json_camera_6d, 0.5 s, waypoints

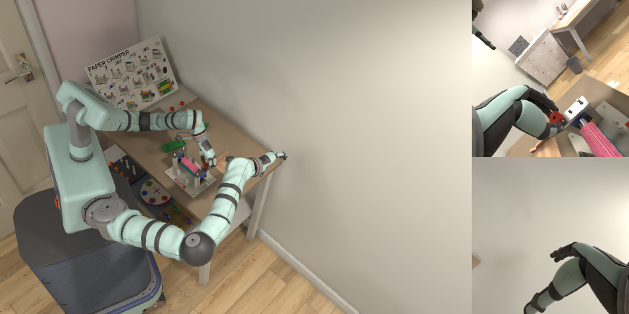R 128 31 1340, 31 35 88, 76 -65 0, 81, tips 13 -10 103, 18 89 104, 3 90 105. L -118 31 1542, -9 65 76, -73 -56 39, 16, tips 12 -24 104, 20 -53 106, 5 -52 105. Base. Camera 1363, 9 -62 -78
{"right": {"position": [0.128, 0.031, 1.340], "rotation": [-0.577, -0.669, 0.468, 0.756, -0.655, -0.004], "gripper": 0.081, "thumb": [0.013, -0.010, 0.103], "index": [0.018, 0.089, 0.104], "middle": [0.003, 0.090, 0.105]}, "left": {"position": [-0.118, 0.031, 1.542], "rotation": [-0.675, 0.517, -0.526, -0.732, -0.561, 0.387], "gripper": 0.016, "thumb": [0.012, -0.024, 0.104], "index": [0.020, -0.053, 0.106], "middle": [0.005, -0.052, 0.105]}, "base": [0.000, 0.000, 0.000]}

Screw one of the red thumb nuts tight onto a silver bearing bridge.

{"right": {"position": [0.128, 0.031, 1.340], "rotation": [-0.577, -0.668, 0.469, 0.756, -0.655, -0.004], "gripper": 0.081, "thumb": [0.013, -0.010, 0.103], "index": [0.018, 0.089, 0.104], "middle": [0.003, 0.090, 0.105]}, "left": {"position": [-0.118, 0.035, 1.547], "rotation": [-0.675, 0.517, -0.526, -0.732, -0.561, 0.387], "gripper": 0.017, "thumb": [0.012, -0.023, 0.105], "index": [0.020, -0.054, 0.106], "middle": [0.006, -0.053, 0.105]}, "base": [0.000, 0.000, 0.000]}
